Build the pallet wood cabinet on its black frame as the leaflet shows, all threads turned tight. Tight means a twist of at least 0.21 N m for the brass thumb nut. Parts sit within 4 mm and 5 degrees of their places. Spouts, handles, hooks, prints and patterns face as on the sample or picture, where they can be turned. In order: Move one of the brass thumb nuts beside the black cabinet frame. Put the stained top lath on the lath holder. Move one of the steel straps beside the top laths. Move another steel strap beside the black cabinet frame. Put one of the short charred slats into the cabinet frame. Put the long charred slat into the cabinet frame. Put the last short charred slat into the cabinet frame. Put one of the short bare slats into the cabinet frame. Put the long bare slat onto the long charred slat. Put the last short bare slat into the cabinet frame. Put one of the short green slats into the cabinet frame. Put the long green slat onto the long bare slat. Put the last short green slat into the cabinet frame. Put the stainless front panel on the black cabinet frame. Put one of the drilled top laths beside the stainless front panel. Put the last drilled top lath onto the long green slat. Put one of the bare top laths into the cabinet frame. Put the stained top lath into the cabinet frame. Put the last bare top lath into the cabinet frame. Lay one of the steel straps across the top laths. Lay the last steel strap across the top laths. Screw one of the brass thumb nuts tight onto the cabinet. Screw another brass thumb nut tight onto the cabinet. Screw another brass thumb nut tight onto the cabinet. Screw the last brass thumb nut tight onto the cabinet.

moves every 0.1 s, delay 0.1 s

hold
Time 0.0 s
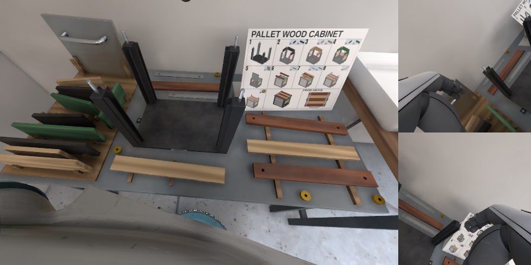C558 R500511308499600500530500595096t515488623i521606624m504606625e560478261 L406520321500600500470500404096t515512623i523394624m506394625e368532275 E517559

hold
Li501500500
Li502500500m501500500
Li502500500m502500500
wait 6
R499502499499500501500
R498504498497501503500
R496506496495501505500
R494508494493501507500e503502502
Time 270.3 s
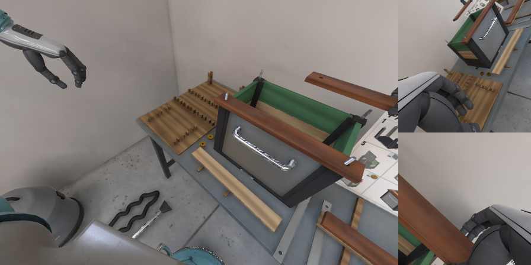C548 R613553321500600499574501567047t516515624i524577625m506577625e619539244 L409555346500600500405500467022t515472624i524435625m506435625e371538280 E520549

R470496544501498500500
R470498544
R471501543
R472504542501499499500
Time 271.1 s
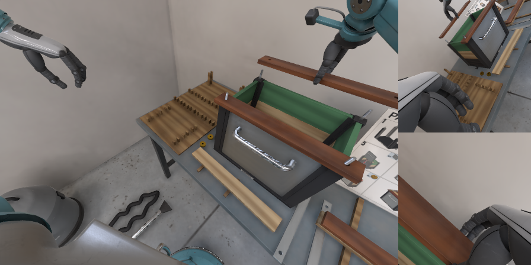C548 R590556355500600499572501569047t515515625i524577625m506577625e591532272 L409555346500600500405500467022t515472624i524435625m506435625e371538280 E520549

R499511502
R500504501
hold
R500500500
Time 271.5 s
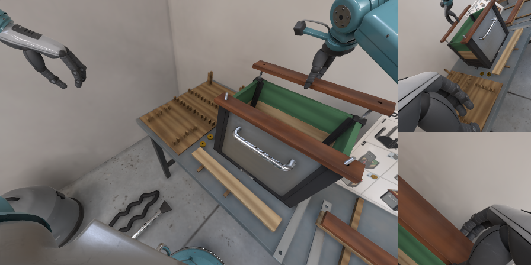C548 R588560357500600500572500570047t515515625i524577625m506577625e590535273 L409555346500600500405500468022t515472624i524435625m506435625e371538280 E520549

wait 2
R500500500
R501502500
R502504500501500501500
R502505500
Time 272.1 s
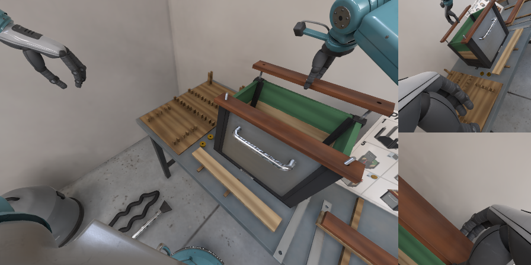C548 R589561358500600500572500570047t515515625i524577625m506577625e590535273 L409555346500600500405500467022t515472624i524435625m506435625e371538280 E520549

R500505500500499501500
R499505500
R500505500
R500505500
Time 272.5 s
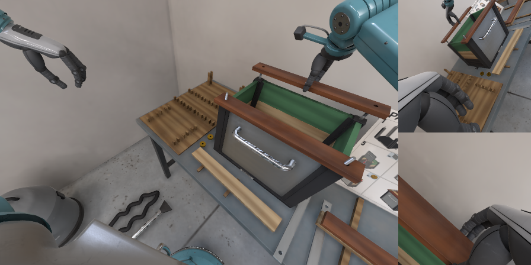C548 R589563358498600501571501570047t515515625i524577625m506577625e591537273 L409555346500600500405500467022t515472624i524435625m506435625e371538280 E520549

hold
hold
hold
R500505499
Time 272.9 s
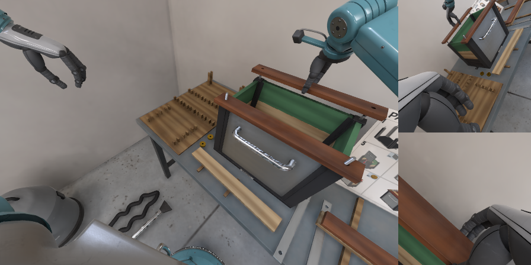C548 R589565358498600501571501570047t515515625i524577625m506577625e592538272 L409555346500600500405500467022t515472624i524435625m506435625e371538280 E520549

R500510499
R500513500
R500512500
R500511500e503503498
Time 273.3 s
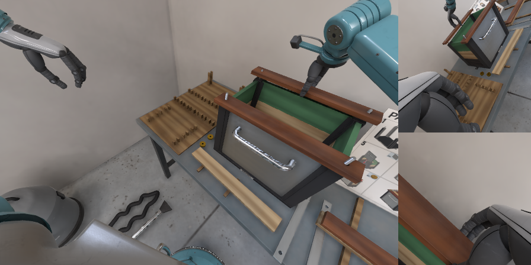C548 R589568357498600501571501570047t515515625i524577625m506577625e592540272 L409555346500600500405500467022t515472624i524435625m506435625e371538280 E520549

R501508500
R500504500
hold
hold
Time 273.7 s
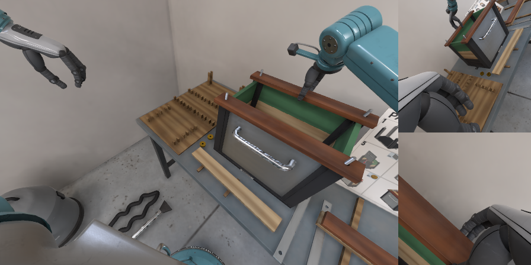C548 R589572357498600501571501570047t515515625i524577625m506577625e593541271 L409555346500600500405500467022t515472624i524435625m506435625e371538280 E520549

hold
Rt501508499i499495499m500496499
R500500500t499500500i500499500m500499500
Rt500499500i500501500m500501500
Rt500499500i500502500m500502500
Rt500499500i500503500m500503500
Rt500498500i500503500m500503500
Rt500495500i500505500m500505500
Rt500497500
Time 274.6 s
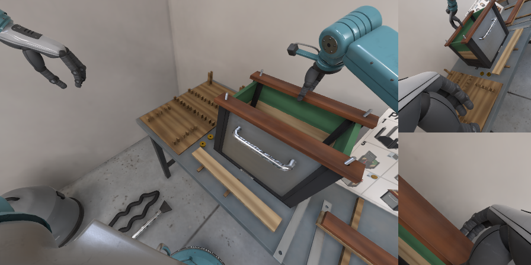C548 R589572357498600500571501570053t515512625i523580625m506580625e593541272 L409555346500600500405500468022t515472624i524435625m506435625e371538280 E520549

R500498500 L500499500t500503500i500497500m500497500
R500491500 L500491500t500509500i500491500m500491500
R501483499 L502483500t500514500i500486500m500486500
R505477492500497500500 L508480498500499500500t500517500i500483500m500483500
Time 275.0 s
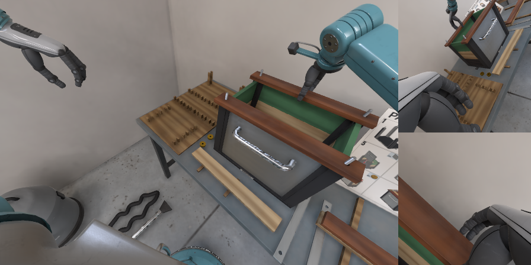C548 R589570357498600501571501570060t515509625i523584625m506584625e593541272 L409553346500600500405500468029t515475624i524431625m506431625e371537281 E520549

R509474484500494500500 L516482497500498500500
R516473473500489500500 L528488495500497500500m500493500
R520475464500485500500 L538496493500496500500
R523477460500483500500 L545508491500497500500i500499500
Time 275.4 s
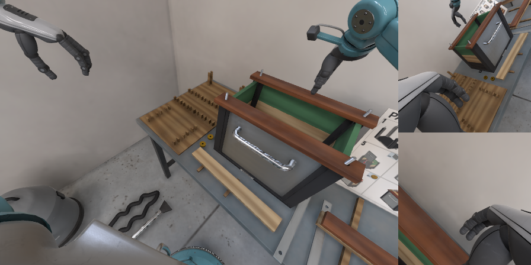C548 R593560351499600501564500577060t515509625i523584625m506584625e600537267 L416546345500600500406500465062t515491624i524415626m506415625e372535283 E520549

R524480458499483500500 L547519490500497500500
R524483457499483500500e532498460 L544528490
R525485456499483500500e529498458 L541534490500499499500
R525487455499483500500e525500458 L540537489500499499500
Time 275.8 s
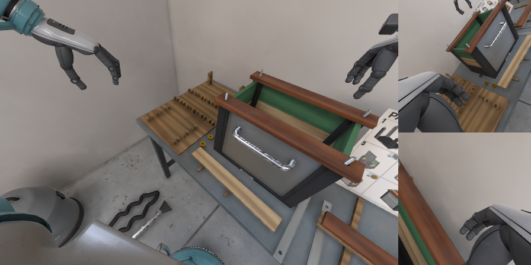C548 R602551333499600501543500590060t515509625i523584625m506584625e615537250 L435553341499600500408499461064t515492624i524414626m506414625e372535284 E520549

R525490455499483501500e522502456 L538538490
R526492455500484501500 L537539491500499499500
R526494455500485500500 L536540490
R526495455499485500500 L535541490500499500500
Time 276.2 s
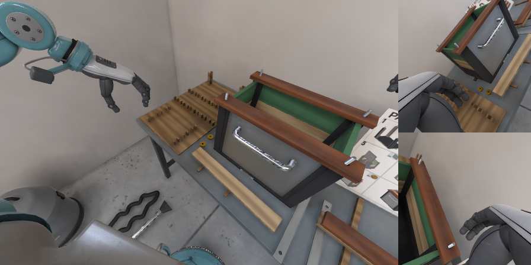C548 R613546313499600500519500598060t515509625i523584625m506584625e625538231 L451569336500600500409500459064t515492624i524414626m506414625e374536286 E520549

R526495455499484500500 L534542490500498500500
R526495455499484500500 L534541490501498499500e513498521
R525496454499484500500 L535539489501498499500
R525497454500485500500 L537536488500497500500
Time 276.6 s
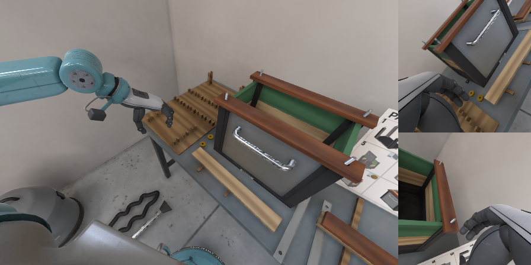C548 R624544293499600500496500600060t515509625i523584625m506584625e628538212 L467587332500600500410500457064t515492624i524414626m506414625e378536294 E520549

R525500455500485500500 L540535487500496500500
R525504455499484500500 L543531486500495500500
R524509456499483500500 L544528484500494499500
R521517462500484500500 L545525483501494499500e546515533
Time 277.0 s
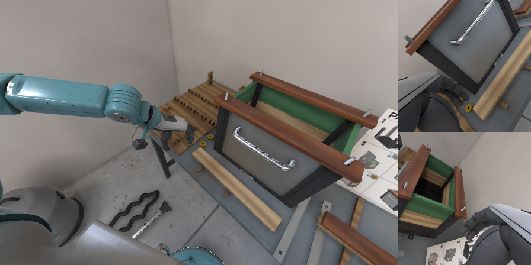C548 R634544273500600500473500596060t515509625i523584625m506584625e628537196 L484602326499600500412499452064t515492624i524414626m506414625e392538309 E520549

R517522469500486500500 L546523483501493499500
R512523478500489499500 L547522483500493499500
R507519487500494499500 L547521483500493500500
R503512495499497500500 L546521482500493500500e559525513
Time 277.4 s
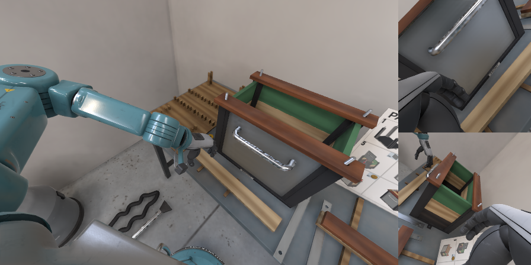C548 R641552259500600501453499589060t515509625i523584625m506584625e625535184 L503613318500600500417500444064t515492624i524414626m506414625e414546321 E520549

L545522482500493499500e558524506
L541521484500493499500
L534520487500494500500
L522517492
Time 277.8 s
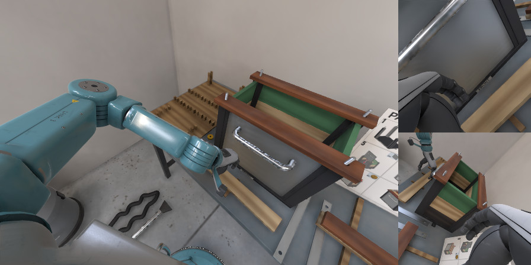C548 R642555258500600500451500587060t515509625i523584625m506584625e624534183 L522622310500600500424500436064t515492624i524414626m506414625e438557324 E520549

R500500500 L511514496
L503509498
hold
hold
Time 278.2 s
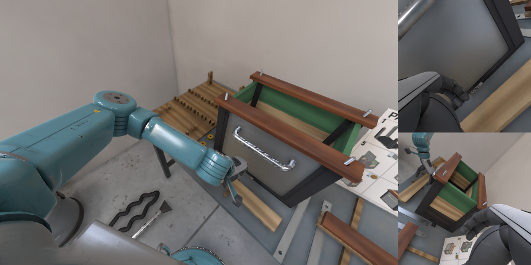C548 R642555258500600500451500587060t515509625i523584625m506584625e624534183 L529628308500600500425500434064t515492624i524414626m506414625e446563322 E520549

hold
L497505500500499500500
L496510500
L497513500
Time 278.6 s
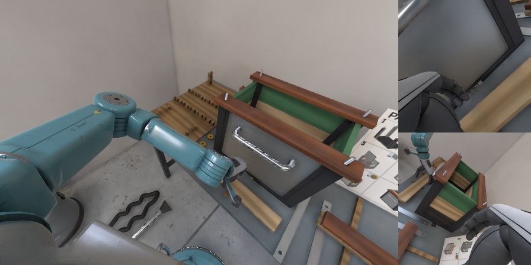C548 R642555258500600500451500587060t515509625i523584625m506584625e624534183 L528630308500600500426500433064t515493624i524414626m506414625e445563322 E520549

L498512501e500504499
L499511500
L500508500
L500505500
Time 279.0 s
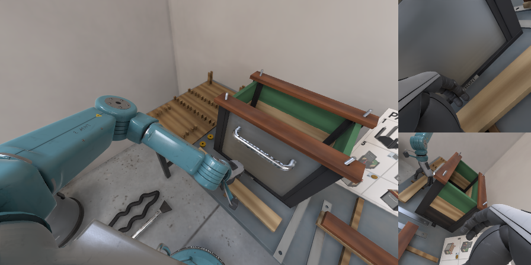C548 R642555258500600500451500587060t515509625i523584625m506584625e624534183 L527635308500600500426500433064t515492624i524414626m506414625e445565321 E520549

hold
L500500500
hold
Lt500496500i500502500m500503500
Lt500494500i500505500m500505500
Lm500505500
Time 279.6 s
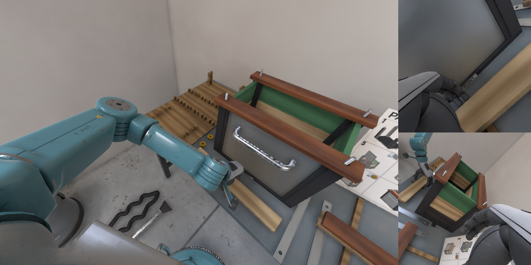C548 R642555258500600500451500587060t515509625i523584625m506584625e624534183 L527635308500600500426500433060t515491624i524415626m506415625e445566321 E520549

Lt500495500i500505500m500505500
Lt500496500i500505500m500505500
Lt500496500i500505500m500505500
Lt500501500i500501500m501500500
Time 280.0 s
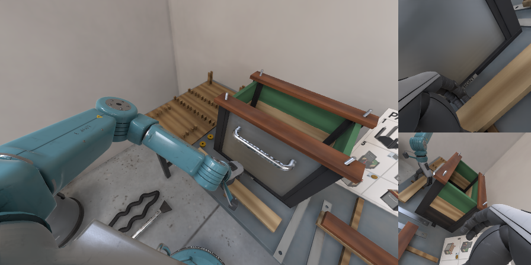C548 R642555258500600500451500587060t515509625i523584625m506584625e624534183 L527635308500600500426500433050t515486624i524421626m506421625e445566321 E520549

Lt500494499i500502499m500502499
Lt501487499i499505500m500504499
Lt501483498i499507499m500507499
L500499500t501485498
L500492500t501484497i499510498m500509498
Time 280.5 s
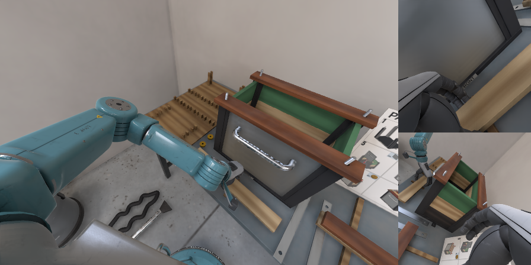C548 R642555258500600500451500587060t515509625i523584625m506584625e624534183 L527635308500600500426500433047t515484624i524421625m507421625e445566321 E520549

L499484501i499509499
L493477504
L485472507e482479507
L474469512e470474506
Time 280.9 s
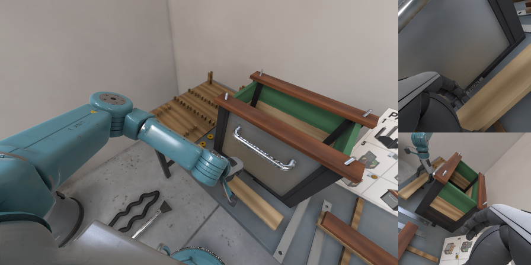C548 R642555258500600500451500587060t515509625i523584625m506584625e624534183 L525628309500600500426500433047t516484624i524422625m507422625e443563322 E520549

L465468516e459473503
L463466518e455472500
L466464517e458470497
R500500500 L474459514e465470495
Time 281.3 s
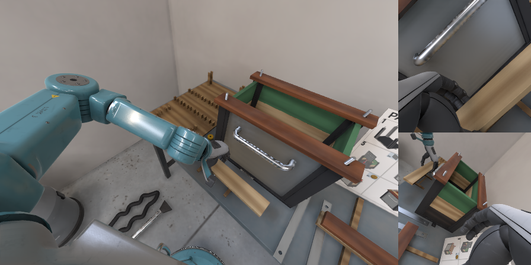C548 R642555258500600500451500587060t515509625i523584625m506584625e624534183 L511614316500600500426500433047t516484624i524422625m507422625e427552324 E520549

L481453511e474468495
L491449508e483467497
L499448506e493468498
L506448502e503468499
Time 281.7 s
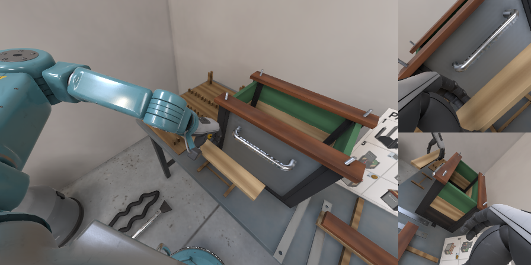C548 R642555258500600500451500587060t515509625i523584625m506584625e624534183 L504593320500600500426500433047t516484624i524422625m507422625e415538322 E520549

L511448499500500500500e510469500
L518451497
L524455496
L532460498
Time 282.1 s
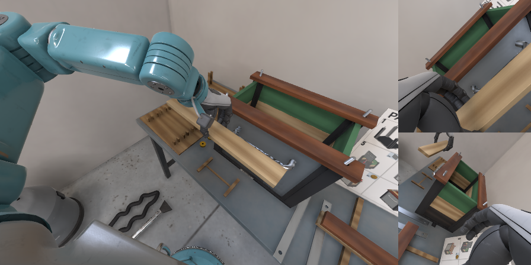C548 R642555258500600500451500587060t515509625i523584625m506584625e624534183 L510572320500600500426500433047t516484624i524422625m507422625e419525322 E520549

L538466501
L544475506500499500500
L548482510e547487500
L550488512501499500500e548490497
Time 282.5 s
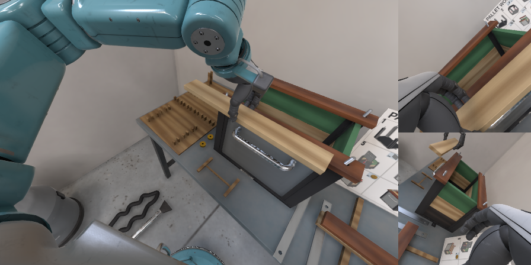C548 R642555258500600500451500587060t515509625i523584625m506584625e624534183 L527559321499600499426499433047t516484624i524422625m507422625e436517323 E520549

L551493513501498499500e549495495
L550499514e546502494
L547505515500499499500e545505492
L537513512
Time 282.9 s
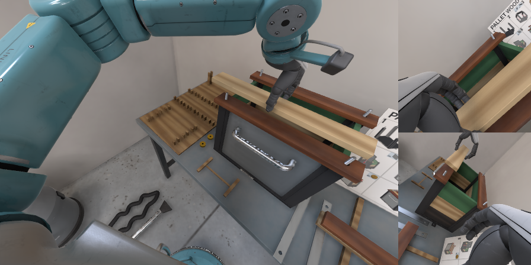C548 R642555258500600500451500587060t515509625i523584625m506584625e624534183 L549556326500600499427499431047t516484624i524422625m507422625e456514321 E520549

L527518508501499499500
L515521505
L506520503
L501513502
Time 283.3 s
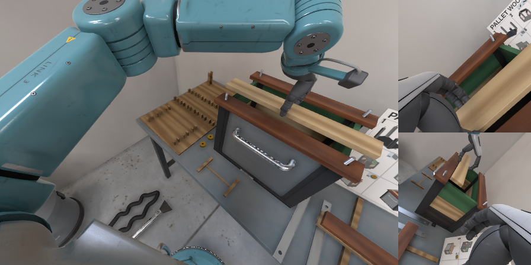C548 R642555258500600500451500587060t515509625i523584625m506584625e624534183 L559564329500600500428500430047t516484624i524422625m507422625e468519318 E520549

hold
hold
L500500500
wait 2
L500501501498500503500
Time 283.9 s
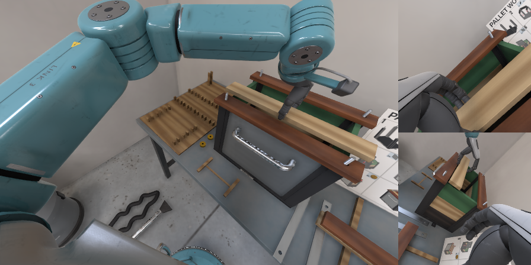C548 R642555258500600500451500587060t515509625i523584625m506584625e624534183 L559566329500600500428500430047t516484624i524422625m507422625e468521319 E520549

L501502502495500505500
L503503504492500508500
L503504505491500510500
L502504503492500508500
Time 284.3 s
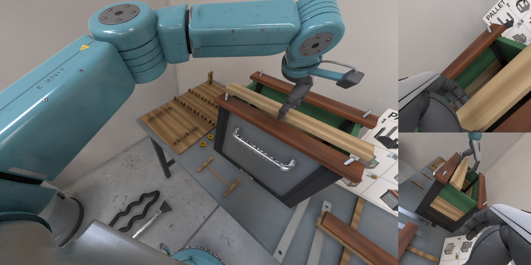C548 R642555258500600500451500587060t515509625i523584625m506584625e624534183 L560568330491599491429487431047t516484624i524422625m507422625e472522317 E520549

L501503502495500506500
L500503501497500503500
L499503499
hold
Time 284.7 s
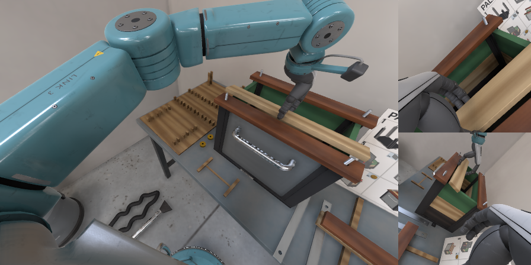C548 R642555258500600500451500587060t515509625i523584625m506584625e624534183 L560569331483597484430477432047t516484624i524422625m507422625e478523315 E520549

L499501499
L499502499
hold
L500501500
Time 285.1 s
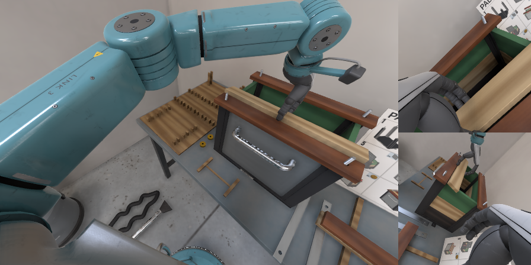C548 R642555258500600500451500587060t515509625i523584625m506584625e624534183 L559570330484597484430477432047t516484624i524422625m507422625e477524315 E520549

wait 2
Lt500488498i500506499m499506499
L499501501t500496500i500502500m500502500
Lt500501500i500499500m500499500
Lt500501500i500498500
Lt500501500i500498500m500498500
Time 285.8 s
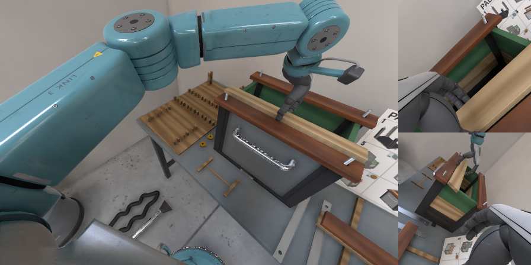C548 R642555258500600500451500587060t515509625i523584625m506584625e624534183 L559570331484597484430478432049t515486624i524422625m507422625e477524315 E520549

Lt500501500i500497500m500497500
Lt500505500i500495500m500495500
Lt500504500i500496500
hold
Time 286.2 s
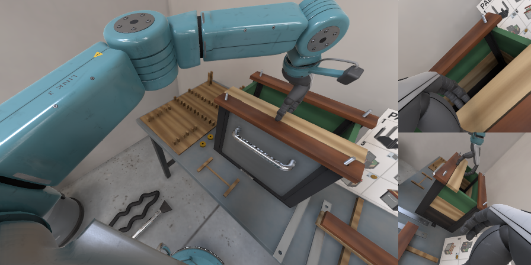C548 R642555258500600500451500587060t515509625i523584625m506584625e624534183 L559570331484597484430477432055t515488624i524418625m507418625e477524315 E520549

R500499500t500498500i500502500m500502500 L500498500
R500491500 L500491500
R498483500500501500500 L498483500
R492480501500503500500 L489478501500501500500
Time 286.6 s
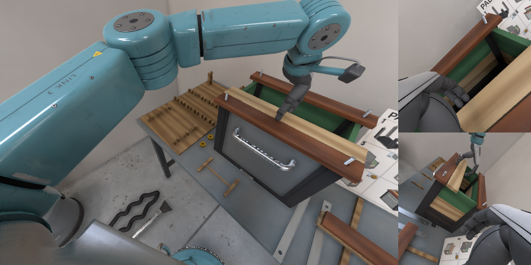C548 R642554258500600500451500587063t515508625i523585625m506585625e624534184 L559569331484597484430477432059t515490624i524416625m507416625e477523315 E520549

R485482503500506500500 L477477502501502500500e475484507
R475489505500511500500 L462478502501503499500
R469498505500514500500 L452480502500504499500
R469511502500516500500e489493473 L447483503500505500500
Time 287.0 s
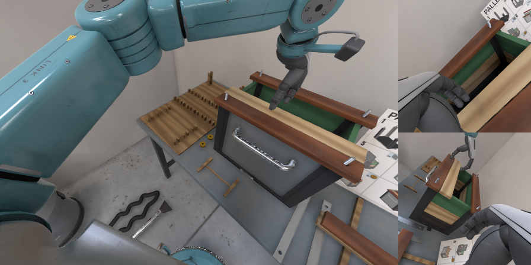C548 R636547259500600500460500592063t515507625i523586625m506586625e624534183 L550560331484598486428479434059t515490624i524416625m507416625e467518318 E520549

R474522499500517500500 L445486504501506500500
R479534496501518501500 L445487503500506499500
R484542493501518501500 L445488503500505499500e445498501
R490547490500518500500 L445489503501505500500
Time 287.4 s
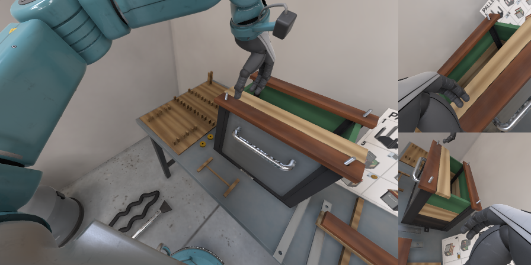C548 R624555260500600500484500599064t515507625i523586625m506586625e618529170 L527553333485598488423481440059t515490624i524416625m507416625e444517323 E520549

R496548489500518500500 L445490504501505500500
R502547488501518500500 L444490504501505499500
R507545486501519500500 L444491503501505498500
R511544485500519500500e493494493 L444493504501505497500
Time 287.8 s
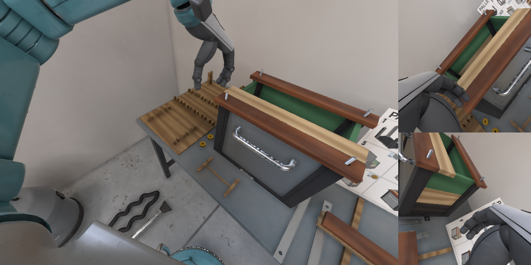C548 R622576255500600500512500599064t515507625i523586625m506586625e610523160 L503548335486599491418483445059t515490624i524416625m507416625e420518321 E520549

R514543485500518500500e498499497 L444495504502505496500
R514543486500518500500e501504499 L444497504503505495500
R512542486500519500500e503509501 L443498504504505494500
R510541487500519500500e505515502 L443499504503505496500
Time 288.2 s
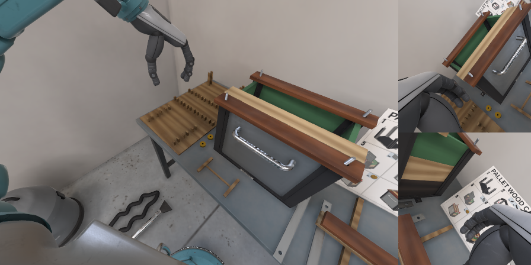C548 R627595248499600500539500592064t515507625i523586625m506586625e608523158 L479546337492600496413491451059t515490624i524416625m507416625e397525311 E520549

R509540489499519499500e507520502 L444500504501505498500
R508541490499518499500 L445501504500505498500
R507540491500517499500 L444502505500505499500
R504533493500512499500 L443503505501505499500
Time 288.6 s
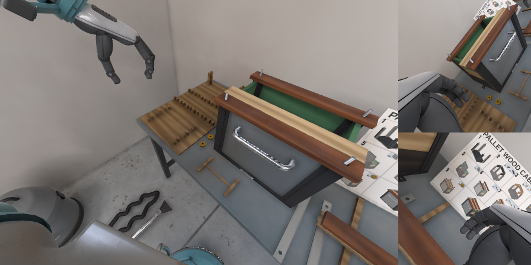C548 R631613243499600500562501578064t515507625i523586625m506586625e611531160 L454546339498600499409498458059t515490624i524416625m507416625e381531297 E520549

R502525496500507499500 L445505504501505499500
R501514499500503500500 L449510503500504500500
R501505500 L456514503500504500500
L470517503
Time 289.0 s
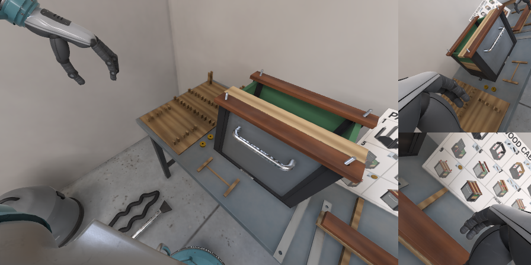C548 R632624241500600500572500570064t515507625i523586625m506586625e614535163 L431548341500600500407500464059t515490624i524416625m507416625e373535284 E520549

R500500500 L484518501
L494512501500501501500
L499505500
hold
